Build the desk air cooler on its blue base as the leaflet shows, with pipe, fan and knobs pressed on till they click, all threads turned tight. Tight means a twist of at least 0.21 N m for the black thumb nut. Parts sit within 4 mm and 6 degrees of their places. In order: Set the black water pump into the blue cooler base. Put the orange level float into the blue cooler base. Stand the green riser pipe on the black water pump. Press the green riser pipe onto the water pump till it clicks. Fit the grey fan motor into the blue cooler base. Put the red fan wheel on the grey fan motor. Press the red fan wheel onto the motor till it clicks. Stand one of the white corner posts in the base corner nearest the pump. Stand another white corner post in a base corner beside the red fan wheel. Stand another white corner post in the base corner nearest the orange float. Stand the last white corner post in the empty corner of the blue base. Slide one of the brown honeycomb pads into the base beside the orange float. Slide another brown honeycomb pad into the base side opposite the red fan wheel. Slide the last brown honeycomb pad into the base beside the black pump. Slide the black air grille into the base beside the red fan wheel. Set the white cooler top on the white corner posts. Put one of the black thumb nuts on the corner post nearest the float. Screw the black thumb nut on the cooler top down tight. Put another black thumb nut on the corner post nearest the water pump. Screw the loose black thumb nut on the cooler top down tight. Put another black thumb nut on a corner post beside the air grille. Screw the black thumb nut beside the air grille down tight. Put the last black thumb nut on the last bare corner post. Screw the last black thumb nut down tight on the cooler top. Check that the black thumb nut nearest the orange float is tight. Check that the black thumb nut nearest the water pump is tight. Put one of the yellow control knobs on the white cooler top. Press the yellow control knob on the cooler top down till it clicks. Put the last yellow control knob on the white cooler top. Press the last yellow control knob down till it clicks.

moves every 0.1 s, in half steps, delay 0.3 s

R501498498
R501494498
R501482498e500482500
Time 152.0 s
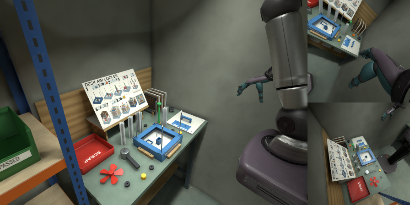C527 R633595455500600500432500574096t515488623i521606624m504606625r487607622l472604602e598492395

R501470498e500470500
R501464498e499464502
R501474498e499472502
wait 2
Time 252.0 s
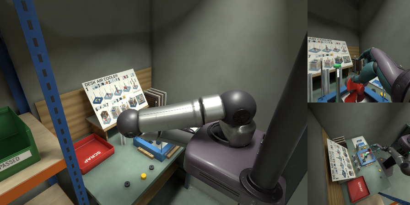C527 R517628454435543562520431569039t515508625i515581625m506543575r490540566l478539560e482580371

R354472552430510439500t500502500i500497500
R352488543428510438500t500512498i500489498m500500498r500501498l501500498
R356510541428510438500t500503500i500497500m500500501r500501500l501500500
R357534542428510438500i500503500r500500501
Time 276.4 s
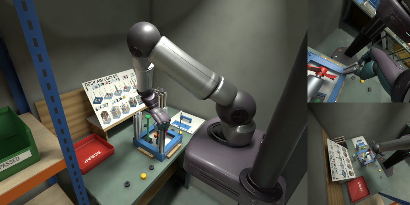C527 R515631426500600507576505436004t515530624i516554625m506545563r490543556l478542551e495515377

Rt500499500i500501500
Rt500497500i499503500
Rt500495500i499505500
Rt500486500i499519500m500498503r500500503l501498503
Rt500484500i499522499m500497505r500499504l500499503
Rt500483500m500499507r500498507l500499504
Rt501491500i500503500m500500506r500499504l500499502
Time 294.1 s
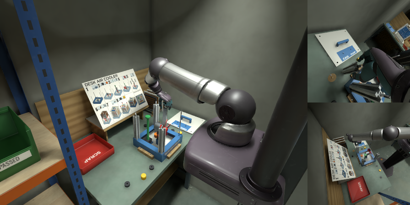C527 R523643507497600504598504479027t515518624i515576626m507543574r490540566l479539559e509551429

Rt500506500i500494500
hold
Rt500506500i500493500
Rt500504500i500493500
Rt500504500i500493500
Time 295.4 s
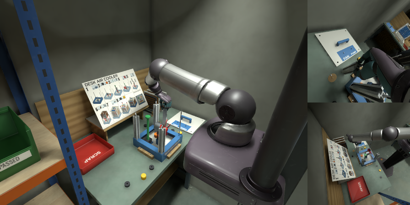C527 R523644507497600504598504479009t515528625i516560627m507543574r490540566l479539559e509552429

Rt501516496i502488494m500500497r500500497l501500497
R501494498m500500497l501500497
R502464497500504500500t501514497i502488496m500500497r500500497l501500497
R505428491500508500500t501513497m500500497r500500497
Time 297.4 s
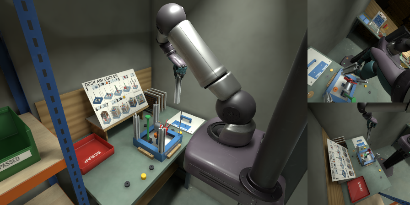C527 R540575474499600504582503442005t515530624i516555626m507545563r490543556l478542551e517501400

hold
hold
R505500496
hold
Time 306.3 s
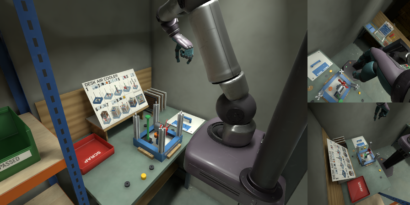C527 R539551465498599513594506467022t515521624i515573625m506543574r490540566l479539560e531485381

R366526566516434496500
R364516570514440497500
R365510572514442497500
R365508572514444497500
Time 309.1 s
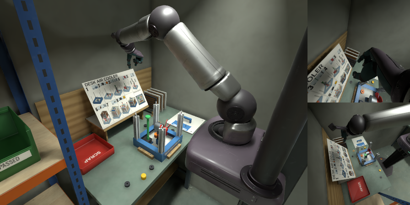C527 R470566506481594528563490577022t515521624i515573625m506543574r490540566l479539560e511504395

B501433500
B501431500
R501498498 B500431500
B500433499
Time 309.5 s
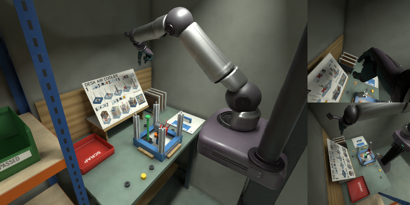C527 R485566525480594527563491577022t515521624i515573625m506543574r490540566l479539560e525504412

B500437499
B500444499
B500453500
B500463500
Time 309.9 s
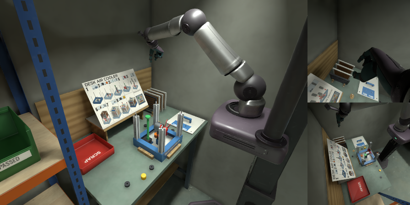C527 R502566548480594527563491577022t515521624i515573625m506543574r490540566l479539560e542504434

B500474500
B500486500
hold
hold
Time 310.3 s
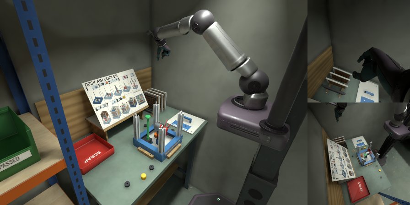C527 R514566563480594527563491577022t515521624i515573625m506543574r490540566l479539560e555504450

hold
hold
hold
hold
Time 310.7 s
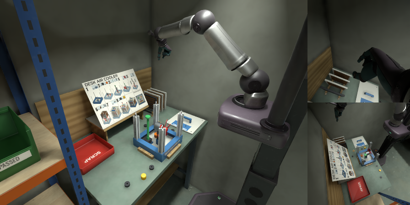C527 R515566564481594527563491577022t515521624i515573625m506543574r490540566l479539560e557504453

hold
hold
R503500499
R503506499e499510502
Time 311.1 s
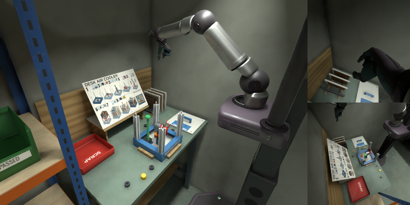C527 R515566564481594527563491577022t515521624i515573625m506543574r490540566l479539560e557504453

R503518499e499522502
R503536499e499540502
R503552499e499554502
R503568499e496564502
R504570500e496566502
R504566500e496564502
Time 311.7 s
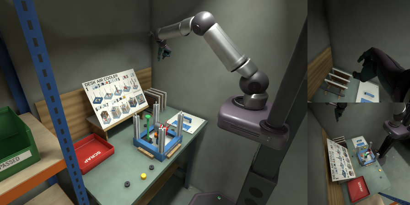C527 R515568564481594527563491577022t515521624i515573625m506543574r490540566l479539560e557506453

R503560499e497562501
R503558499e499560502
R503558499e499560502
R503556499e499560502
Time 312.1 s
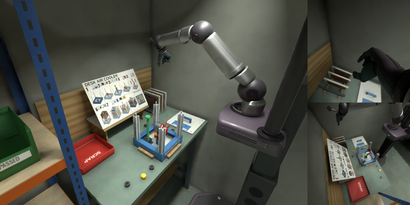C527 R515579564481594527563491577022t515521624i515573625m506543574r490540566l479539560e556515453

R503556499e499560502
R503554499e499560502
R503554499e499560502
R503554499e499560502
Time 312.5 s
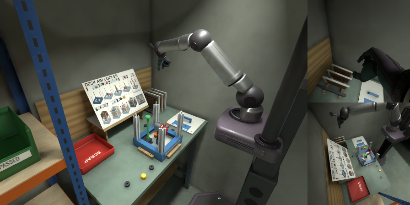C527 R515588564481594527563491577022t515521624i515573625m506543574r490540566l479539560e556524453

R503556499e499560502
R503550499e502558501
R503540499e502552501
Re502536501
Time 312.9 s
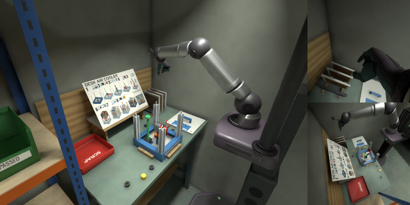C527 R515596564481594527563491577022t515521624i515573625m506543574r490540566l479539560e556533453

hold
hold
hold
hold
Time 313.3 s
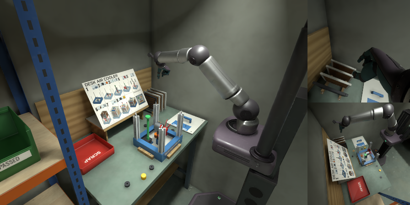C527 R515603564481594527563491577022t515521624i515573625m506543574r490540566l479539560e557541453

Rt500499500i500501500m500500501
Rt499492502i501510502m500501512
Rt499480502i504521502m499511532
Rt500472500i507527499m498540547
Rt501476497i506522496m501560536
Ri505512497m501548517
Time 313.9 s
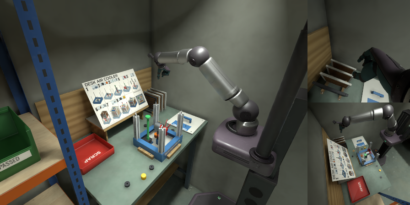C527 R515603564481594527563491577025t515519625i515576626m506543577r490540566l479539560e557541453

Rm502526501
Rt500497499m501508499
hold
hold
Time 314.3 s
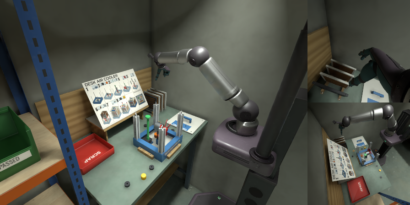C527 R515603564481594527563491577096t515490624i523605625m506598626r490540566l479539560e557542453

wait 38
R502480520498500496500t500504501i500498501m500497500
R500468542492500493500t500518502i500488501m500488500
R497486575488502488500m500488500
R496524596488502486500t500513500i500489500m500488500
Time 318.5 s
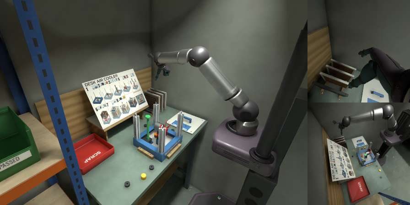C527 R515604564481594527563491577096t515487623i524606624m507606625r490540566l479539560e557542453

R495576593488502486500t500511500i500489500m500488500
R498612576490500489500t499513500i500488500m500488500
R500634551491500492500t500515500i500489500m500488500
R502638532494500494500t500511500i500489500m500488500
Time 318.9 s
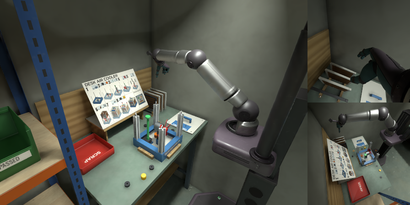C527 R514601572486596523563491577073t516505625i524593625m507593625r490540566l479539560e556549463

R501626517t500509500i500488500m500488500
R499604509t500508500i500487500m500488500
R501568503t500503499i500498499m500498499l500500499
Rt500503500i500496500m500496500l501500500
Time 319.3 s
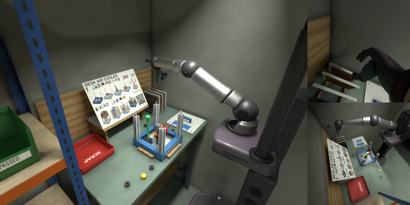C527 R514619582491598518563491577042t515520625i524578626m507577625r490540566l479539560e553565476

Rt500503499i499497499
Rt501508498i499493499m500495499r500500498l500500498
Rt500502500i500499500m500499500r499500500l499500500
Rt500505499i500498500m500498499r500500499l500500499
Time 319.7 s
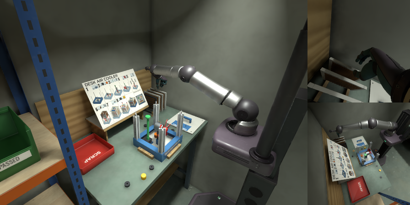C527 R514633583492598518563491577028t515527624i524569625m507569625r490540566l479539559e551571478

Rt500498500i500501500m500499500r500500501l500500501
Rt500496501i500501501m500501501
hold
R502498497i500501500
hold
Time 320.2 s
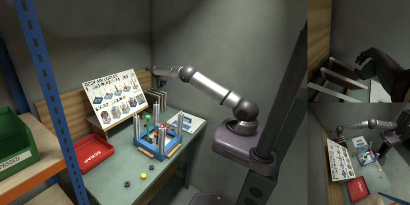C527 R514633583492598518563491577018t515532623i523564625m507564624r490540565l478539559e551571478

hold
hold
hold
R503520499500498500500
R503540502500496500500
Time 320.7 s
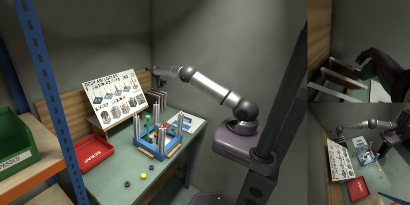C527 R514633583492598518563491577023t515528624i523566625m507566626r490540566l478539559e551571478

R503552502
R503550502
R503534499
R503518499
hold
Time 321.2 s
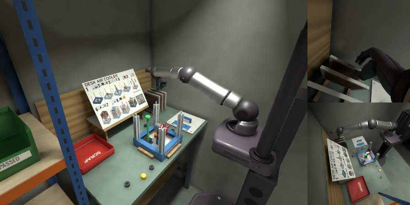C527 R514637583492598518562491578023t515528624i523566625m507566626r490540566l478539559e551572478

hold
hold
Rt500506500i500496501m500494500
hold
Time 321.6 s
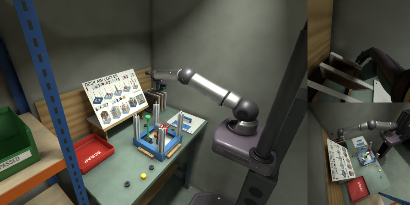C527 R514642584492598518562491578023t515528624i523566625m507566626r490540566l478539559e550574478

Rt500506500i500495500m500494500
Rt500505500i500493500m500494500
Rt500505500i500493500m500494500
Rt500505500i500493500m500494500
Rt500502499i500497499m500498499
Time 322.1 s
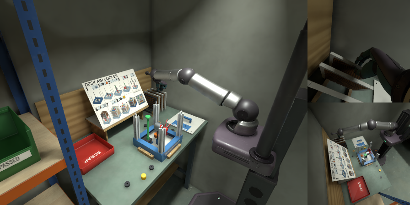C527 R514642584492598518562491578013t515533625i523562626m507560626r490540566l478539559e550574478

Rt500508497i499496498m499496497l501500499
Rt501514495i499494497m499494496r500500497l501500497
Rt501517494i499493497m499493496
R503492499r500500497l501500497
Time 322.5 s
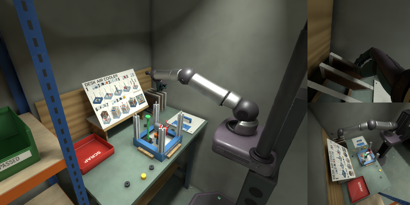C527 R514642584492598518562491578007t515534625i524556626m507556627r490540566l478539559e550574478

R503466499r500500497l501500498
R504430498l500500498
R507388492r500500497l500500498
R514356485
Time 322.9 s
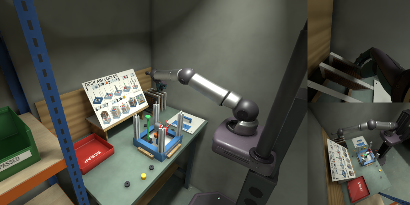C527 R514642584492598518562491578005t515536624i524556626m506556625r490540563l479539556e550574478

R524338468i498492497r500501497l500501498
R536332452
R548340428
R558350409t502515495r500501499l500501498
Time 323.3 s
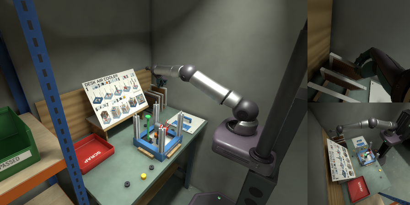C527 R514629583492598518562491578005t515536624i524556626m506556625r490540559l479539554e552568477

R558366385
R555378370
R546390355499502502500r499501499l500501500
R533402345
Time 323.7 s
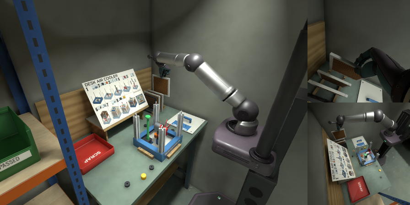C527 R520605575492598518562491578005t515536624i524556625m506556625r490541557l478541552e556550466

R517412337
R505420333
R497430327
R492436324
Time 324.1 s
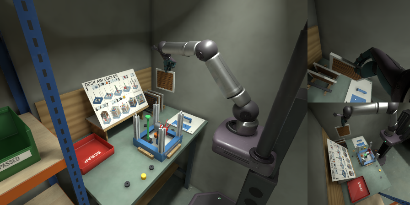C527 R527587554491598518562492578005t515536624i524556625m506556625r490542556l478542551e565532447

R489446321
R490452319500502500500
R496464318
R503476317499502502500
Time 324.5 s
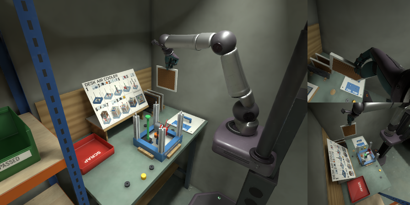C527 R527576529490598518562492578005t515536624i524556625m506556625r490542556l478542551e577522431

R513498319
R521522330
R520550370
R517566414
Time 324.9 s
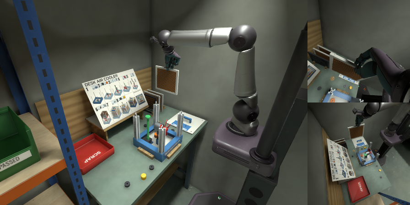C527 R525570501490598518563492577005t515536624i524556625m506556625r490542556l478542551e590517422

R510556457
R506536483
hold
hold
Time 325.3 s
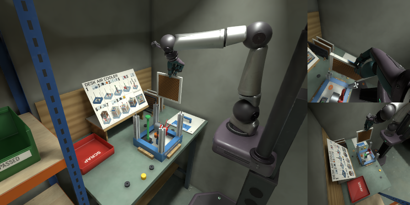C527 R528575480490598518563492577005t515536624i524556625m506556625r490542556l478542551e601514421

hold
hold
hold
hold
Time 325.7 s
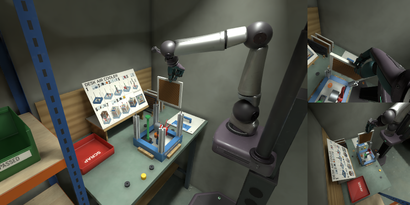C527 R528580477490598518563492577005t515536624i524556625m506556625r490542556l478542551e601514420

hold
R503498502
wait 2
R505506503501498503500
R506514501500496504500
R506532501
R504546500
R504552500t502516495i498491497m500494498r500501499
R503546499
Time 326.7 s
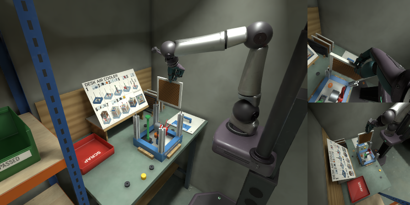C527 R528580478489598518563493578005t515536624i524556625m506556625r490542556l478542551e602514421

R504530500
hold
hold
hold
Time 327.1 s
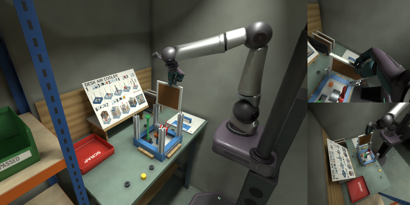C527 R528588477488598517562494578005t515536624i524556626m507556626r490543556l478542551e601515420

hold
R501490503
R499480502
R498478503499502495500
R499482502498504492500
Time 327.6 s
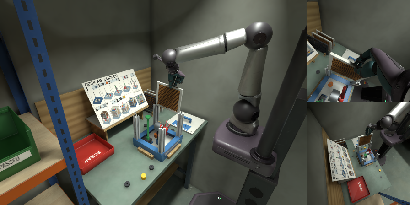C527 R529589477488598517562494578005t515536624i524556626m507556626r490543556l478542551e600515420

R502488501498504492500
R502494501499504495500
hold
hold
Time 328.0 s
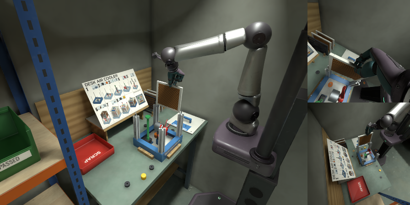C527 R528587477490598517562493578005t515536625i524556626m507556626r490543556l478542551e600515420

hold
R504498500501502503500
R507500500
R507502500500502504500
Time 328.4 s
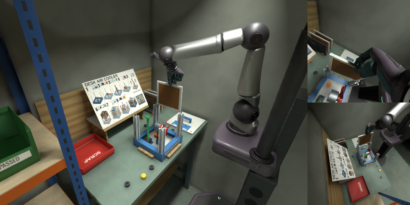C527 R528586477493598517563492577005t515536625i524556626m507556626r490543556l478542551e598515420

R505504499
R504508500
R503512499
R503516502
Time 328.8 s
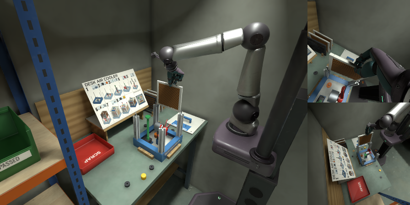C527 R528586477492598517564492576005t515536625i524556626m507556626r490543556l478542551e598515420

R503516502
hold
Rt503516494
hold
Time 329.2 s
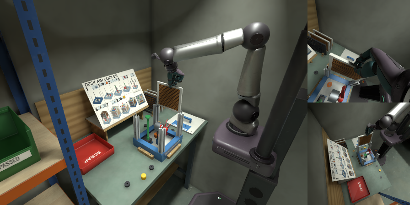C527 R528588477491598517564493576005t515536625i524556626m507556626r490543556l478542551e598515420

hold
R503528499
R503558499
R503584499
